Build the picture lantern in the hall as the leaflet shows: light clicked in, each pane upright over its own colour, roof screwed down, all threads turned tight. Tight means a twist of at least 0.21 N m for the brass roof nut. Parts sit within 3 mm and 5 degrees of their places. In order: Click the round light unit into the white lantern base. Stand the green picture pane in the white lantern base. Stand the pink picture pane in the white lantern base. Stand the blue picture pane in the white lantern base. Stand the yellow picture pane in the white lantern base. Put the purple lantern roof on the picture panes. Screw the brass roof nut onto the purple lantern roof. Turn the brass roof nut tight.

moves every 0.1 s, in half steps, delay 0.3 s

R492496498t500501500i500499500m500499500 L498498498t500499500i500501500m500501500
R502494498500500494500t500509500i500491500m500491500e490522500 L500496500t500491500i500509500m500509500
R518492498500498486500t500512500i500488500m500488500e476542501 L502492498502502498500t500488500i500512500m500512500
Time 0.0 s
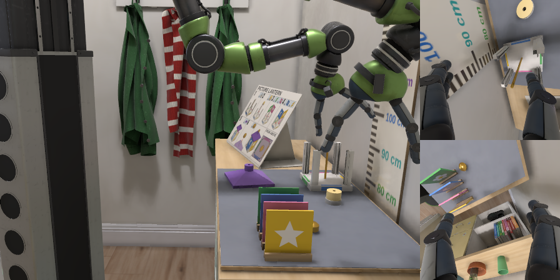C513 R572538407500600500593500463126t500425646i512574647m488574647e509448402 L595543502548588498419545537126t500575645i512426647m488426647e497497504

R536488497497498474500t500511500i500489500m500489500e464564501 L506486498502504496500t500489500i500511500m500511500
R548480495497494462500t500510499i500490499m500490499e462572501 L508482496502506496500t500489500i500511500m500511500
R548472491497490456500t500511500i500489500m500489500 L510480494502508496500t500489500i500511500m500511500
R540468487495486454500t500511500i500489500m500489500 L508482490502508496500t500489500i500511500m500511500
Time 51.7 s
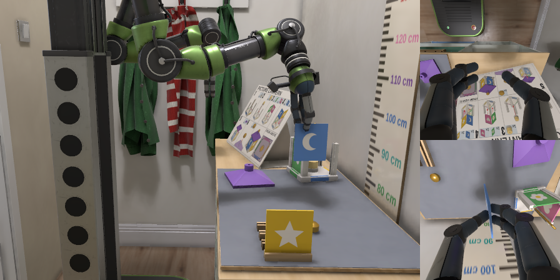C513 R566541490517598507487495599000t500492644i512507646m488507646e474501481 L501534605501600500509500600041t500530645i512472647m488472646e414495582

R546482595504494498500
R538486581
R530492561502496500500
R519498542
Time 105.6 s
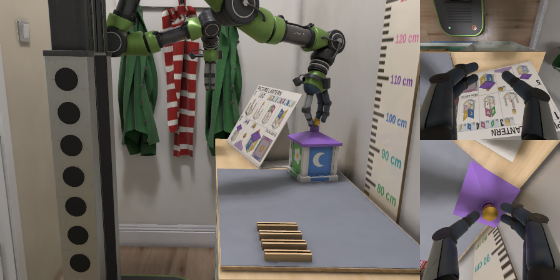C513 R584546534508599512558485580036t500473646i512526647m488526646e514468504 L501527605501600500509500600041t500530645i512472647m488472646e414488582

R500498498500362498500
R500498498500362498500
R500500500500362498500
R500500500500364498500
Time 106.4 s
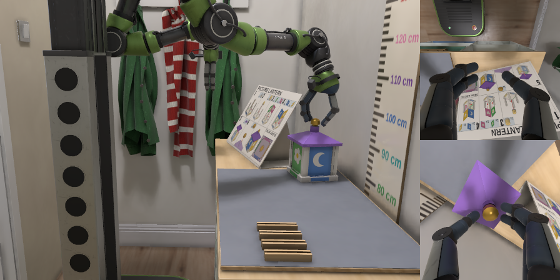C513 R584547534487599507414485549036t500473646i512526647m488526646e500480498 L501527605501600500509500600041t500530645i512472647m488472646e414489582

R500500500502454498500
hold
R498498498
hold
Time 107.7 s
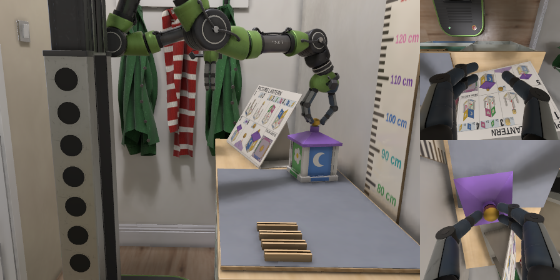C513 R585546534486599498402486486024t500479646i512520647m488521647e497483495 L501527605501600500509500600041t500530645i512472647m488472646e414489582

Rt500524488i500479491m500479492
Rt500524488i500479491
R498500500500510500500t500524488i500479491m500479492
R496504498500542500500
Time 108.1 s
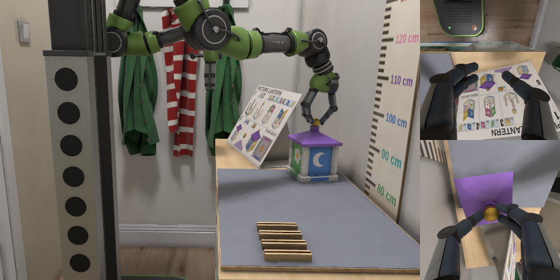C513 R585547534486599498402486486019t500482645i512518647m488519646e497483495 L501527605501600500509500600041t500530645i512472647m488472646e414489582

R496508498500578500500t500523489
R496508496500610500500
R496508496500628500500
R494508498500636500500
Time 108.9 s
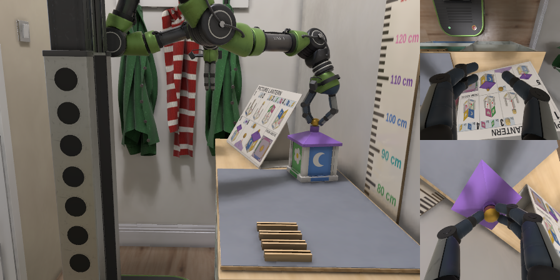C513 R584547533491599512435485574018t500483644i512517646m488519646e502478500 L501527605501600500510500600041t500530645i512472647m488472646e414489582

R496506500498640502500
R496506500498640502500
R494508500500638502500
R494508500500638502500
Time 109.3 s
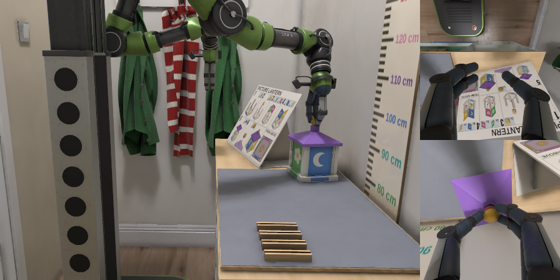C513 R584547533503599515512485598018t500482644i512517646m488519646e510471504 L500527605501600500509500600041t500530645i512472647m488472646e414489582

R494508500500640504500i500481493
R496508500500640504500
R498506500500640502500
R498508500502640502500
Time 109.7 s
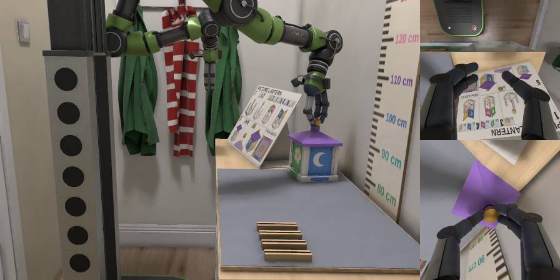C513 R584547534513599508581485557018t500482644i512517646m488519646e516465504 L500527605501600500509500600041t500530645i512472647m488472646e414489582

R498508500502640502500
R500508500502640502500
R500508498502640502500
R502506498502640500500
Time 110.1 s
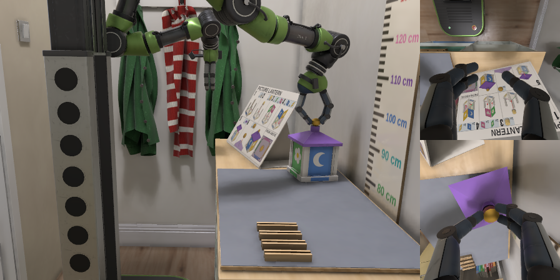C513 R584547535514599496596485478018t500482644i512517646m488519646e516467500 L501527605501600500509500600041t500530645i512472647m488472646e414489582

R502506498502640500500
R502506498502640498500
R502506496504640498500
R500506496502638498500
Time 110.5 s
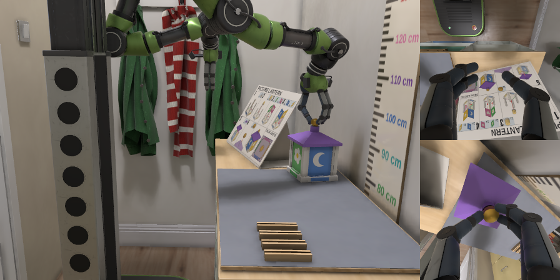C513 R584547535506599486548485414018t500482644i512516646m488519646e510474496 L501527605501600500509500600041t500530645i512472647m488472646e414489582

R500506496502630498500
R500506496502610498500
R498506496502582498500
R498506498502546498500
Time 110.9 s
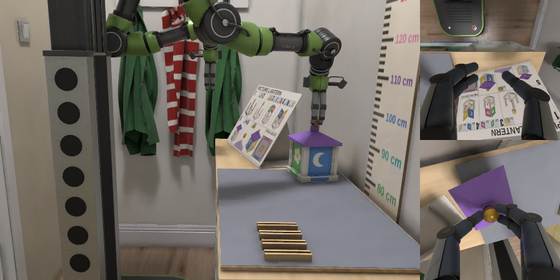C513 R585547535495599486469485406018t500482644i512517646m488519646e502480494 L501527605501600500509500600041t500530645i512472647m488472646e414489582

hold
R498506498500506498500
hold
hold
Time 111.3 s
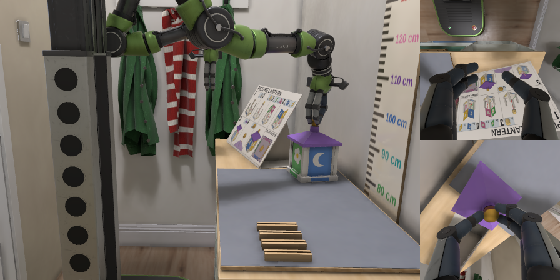C513 R585547534491599489437486423018t500482644i512517646m488519646e500482493 L501527605501600500509500600041t500530645i512472647m488472646e414489582

hold
Rt500512495i500490497m500489496
Rt500500501i500499500m500499500
Rt500498500i500501500m500501500
Rt500497500i500502500m500502500
Rt500497500i500503500m500503500
Rt500495500i500506500m500505500
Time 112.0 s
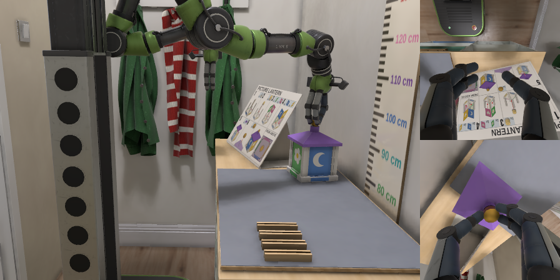C513 R585547534491599489437486424022t500481645i512518646m488521646e499482493 L501527605501600500509500600041t500530645i512472647m488472646e414489582

Rt500495500i500506500
Rt500496500m500502500
Rt500497501
hold
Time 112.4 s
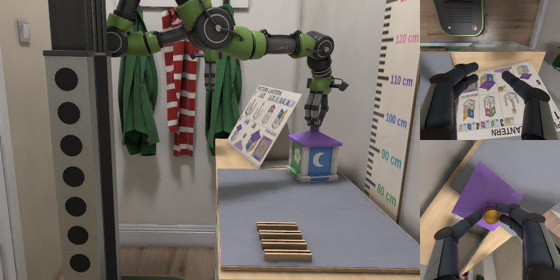C513 R585548534491599489437486424031t500476645i512523646m488525646e499482493 L501527605501600500509500600041t500530645i512472647m488472646e414489582

R496496500500482500500
R496490500500448500500
R496488500500410500500
R496492498500384500500
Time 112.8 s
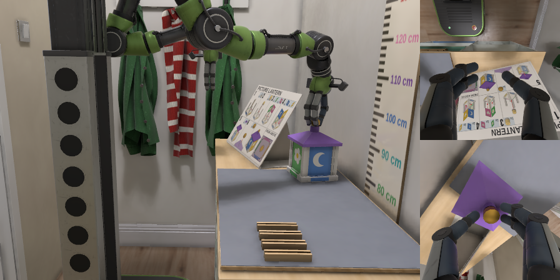C513 R585548534492599489439486422036t500473645i512526646m488526646e499482493 L501527605501600500509500600041t500530645i512472647m488472646e414489582

R494496498500370502500
R496496500500364502500
R496498500502362502500
R496498500502362502500
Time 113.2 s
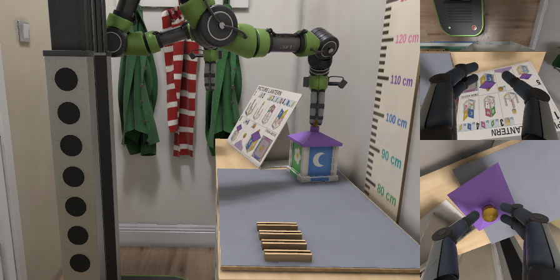C513 R584547534500599485495485401036t500473646i512526646m488526646e503479494 L501527605501600500509500600041t500530645i512472647m488472646e414489582

R494498498502362502500
R494496498500362500500
R494498496500362500500
R496498496500362502500
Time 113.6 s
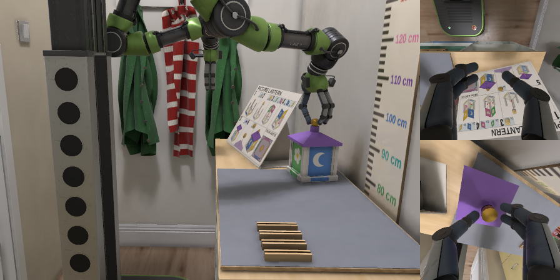C513 R584547534510599490571486431036t500473646i512526646m488526646e511472497 L501527605501600500509500600041t500530645i512472647m488472646e414489582

R498498494498362502500
R498496496498362502500
R498498496498362500500
R498496496500362500500
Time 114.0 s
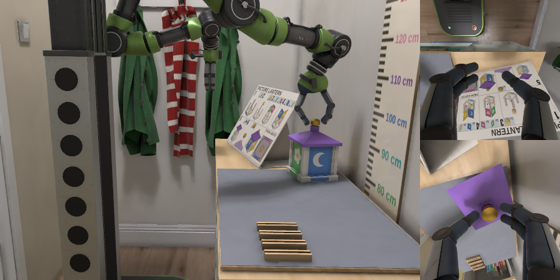C513 R584547534514599501599486506036t500473646i512526646m488526646e517466501 L501527605501600500509500600041t500530645i512472647m488472646e414488582

R498498496498362500500
R500498498498362500500
R500498498498362500500
R500498498498362500500
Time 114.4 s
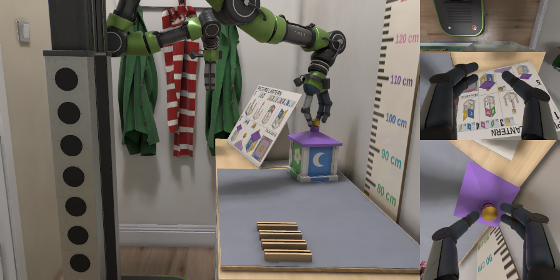C513 R584547534509599512561485578036t500473646i512526646m488526646e515467504 L501527605501600500509500600041t500530645i512472647m488472646e414489582

R500498498500362498500
R500500498500362498500
R500500498500362498500
R500498500500362498500
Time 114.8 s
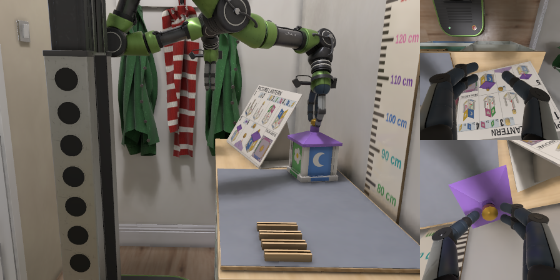C513 R584547534497599514483485598036t500473646i512526646m488526646e508473503 L501527605501600500509500600041t500530645i512472647m488472646e414489582

R500498500500362498500
R500498500500364498500
R500500500500378498500
R500498500500400498500
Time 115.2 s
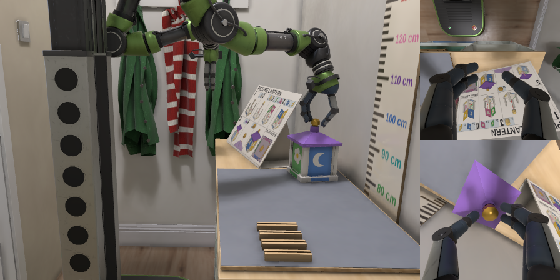C513 R585547534487599508416485552036t500473646i512526646m488526646e501480499 L501527605501600500509500600041t500530645i512472647m488472646e414489582

R500498500502430498500
R498498498502462498500
hold
R498498498
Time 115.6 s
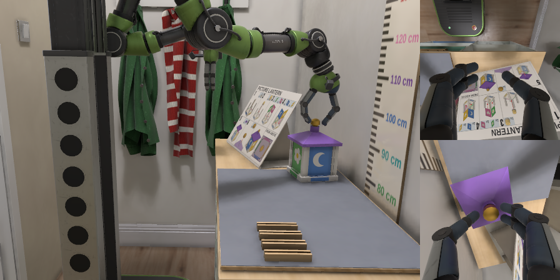C513 R585547534486599498401486492036t500473646i512526646m488526646e498482496 L501527605501600500509500600041t500530645i512472647m488472646e414489582

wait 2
Rt500505500i500496500m500496500
hold
Rt500505500i500496500m500496500
Rt500505500i500496500m500496500
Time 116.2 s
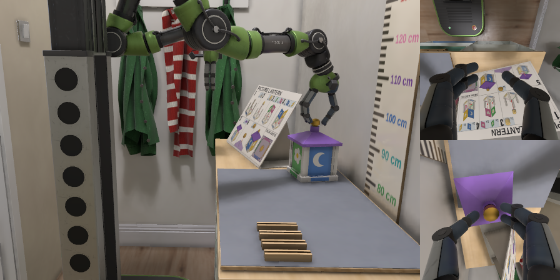C513 R585547534486599498402486485036t500473646i512526646m488526646e497483495 L501527605501600500509500600041t500530645i512472647m488472646e414489582

Rt500505500i500496500m500496500
Rt500505500i500496500m500495500
Rt500501500i500499500m500499500
Rt500510496i500493498m500493498
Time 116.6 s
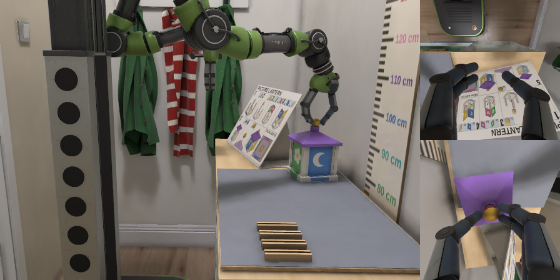C513 R585547534486599498402486485024t500479646i512521646m488521646e497483495 L501527605501600500509500600041t500530645i512472647m488472646e414489582

Rt500520491i500485495m500485495
Rt500526487i500480492m500479492
R498502498500520500500m500480492
R496508498500554500500i500480492m500479492
R496510496500590500500m500479491
R494510496500616500500
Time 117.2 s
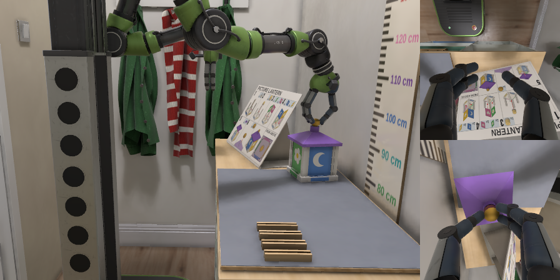C513 R585547534486599499402486488019t500483644i512518646m488520647e497483495 L501527605501600500509500600041t500530645i512472647m488472646e414489582

R494508496500630500500
R494508496498636500500
R494508498498638502500
R494508498498640502500
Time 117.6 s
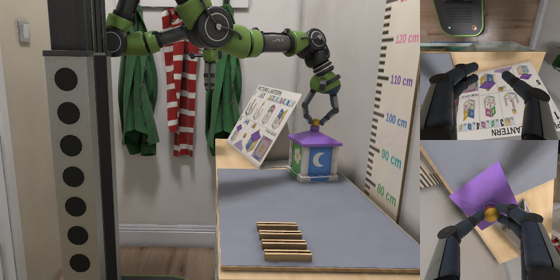C513 R585547533488599508413486547018t500483644i512518646m488519646e500480498 L501527605501600500509500600041t500530645i512472647m488472646e414489582

R494508500498640500500
R494508500498640500500
R494508500498640502500
R496508500500640502500
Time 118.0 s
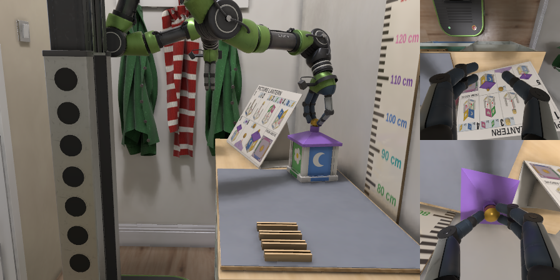C513 R584547533497599514477485596018t500483644i512518646m488519646e507474503 L500527605501600500510500600041t500530645i512472647m488472646e414489582

R496508502500640502500
R496508502500638502500
R496508502500638502500
R496508502502640502500
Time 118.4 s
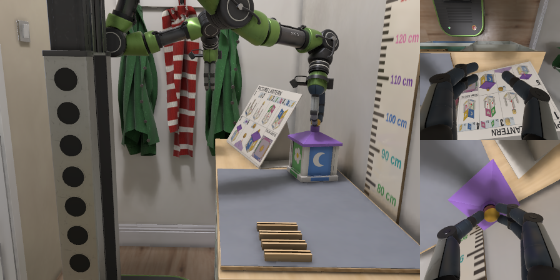C513 R584547534509599512556485581018t500483644i512518646m488519646e514467504 L500527605501600500509500600041t500530645i512472647m488472646e414489582

R496508502502640502500
R498508500502640502500
R500508500502640502500
R500508500502640502500
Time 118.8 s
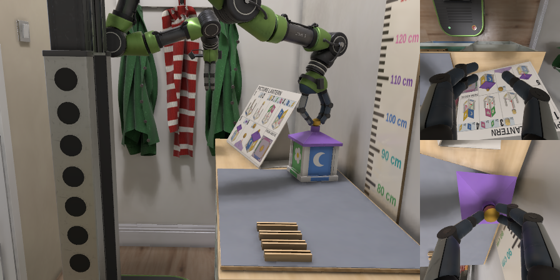C513 R584547534515599501598485513018t500483644i512518646m488519646e517465502 L500527605501600500509500600041t500530645i512472647m488472646e414489582

R500508500502640500500
R502508498502640500500
R502508498502640500500
R502508496502640498500
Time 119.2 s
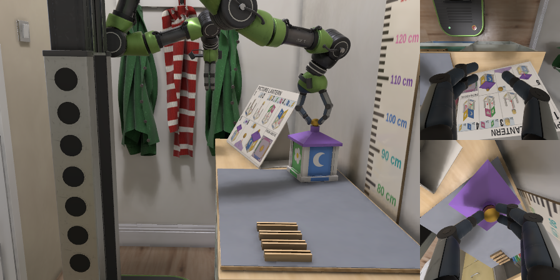C513 R584547535511599490575485436018t500482644i512517646m488519646e513471498 L501527605501600500509500600041t500530645i512472647m488472646e414489582

R502508496502638498500
R502508496502638498500
R502508496502624498500
R500508496502602498500
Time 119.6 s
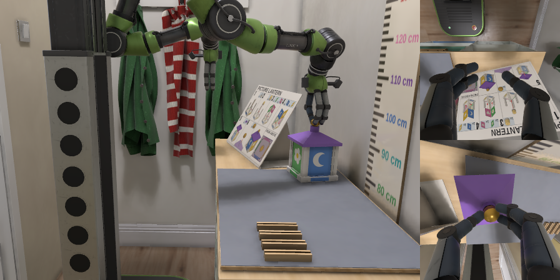C513 R584547535500599485502485401018t500483644i512517646m488519646e505478494 L501527605501600500509500600041t500530645i512472647m488472646e414489582

R498508496502570498500
R498508496502538498500
R498508498500516498500
hold
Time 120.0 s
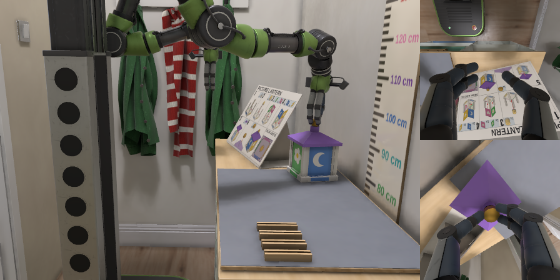C513 R585547535491599489442486420018t500483644i512518646m488519646e500481494 L501527605501600500509500600041t500530645i512472647m488472646e414489582

Rt500523490m500479492
hold
Rt500512496i500490497m500489497
R496508498t500500499i500499500m500499500
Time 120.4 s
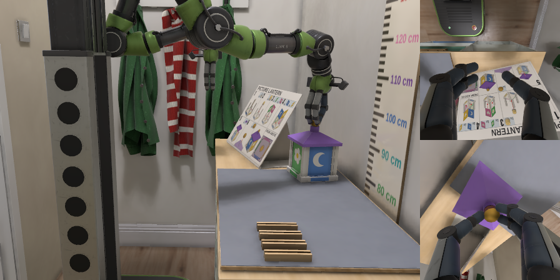C513 R585547535491599489436486424019t500483644i512518646m488520646e499482494 L501527605501600500509500600041t500530645i512472647m488472646e414489582

Rt500499500i500501500m500501500
Rt500497500i500502500m500502500
Rt500497500i500503500m500503500
Rt500495501i500505500m500504500
Rt500494501i500505500m500504500
Rm500502500
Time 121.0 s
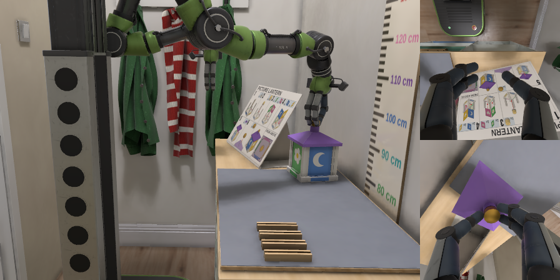C513 R585548535491599489437486424025t500479644i512521646m488522646e499482493 L501527605501600500509500600041t500530645i512472647m488472646e414489582

Rm500501500
hold
R498496498500480500500
R498490498500446500500
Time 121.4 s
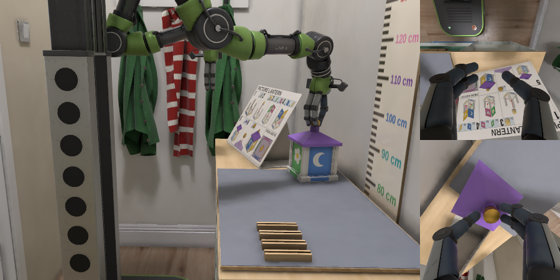C513 R584548535491599489437486424034t500474645i512525646m488526646e499482493 L501527605501600500509500600041t500530645i512472647m488472646e414489582

R496488498500410500500
R496490500500384500500t500499500
R494494500500370500500
R496496500502362502500
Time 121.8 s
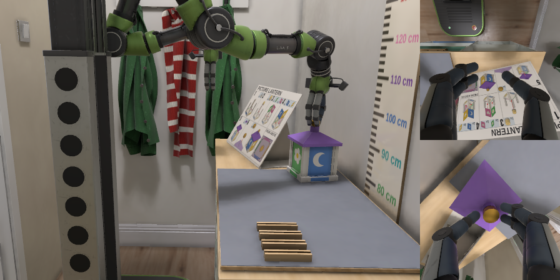C513 R584547534494599487459486410035t500474645i512526646m488526646e500481493 L501527605501600500509500600041t500530645i512472647m488472646e414489582

R496498500502360502500
R496498498502362502500
R494498498500362500500
R494498496500362502500
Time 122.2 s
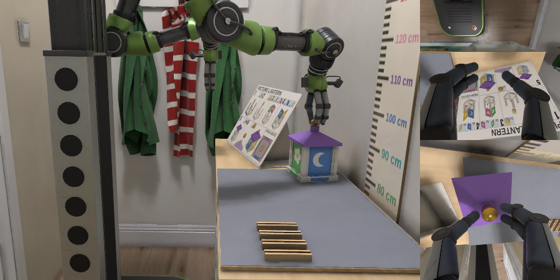C513 R584547534506599487537486408036t500473645i512526646m488526646e508476495 L501527605501600500509500600041t500530645i512472647m488472646e414489582

R496498496500362502500
R496496496500362502500
R496496496498362500500
R498496496498360500500
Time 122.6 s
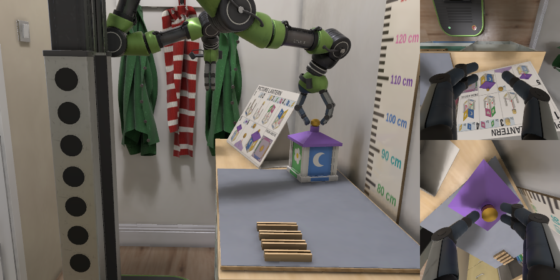C513 R584547534514599495593486466036t500473645i512526646m488526646e515469499 L501527605501600500509500600041t500530645i512472647m488472646e414489582

R498498496498360500500
R500498496498362502500
R500498496498362500500
R500498498498362500500
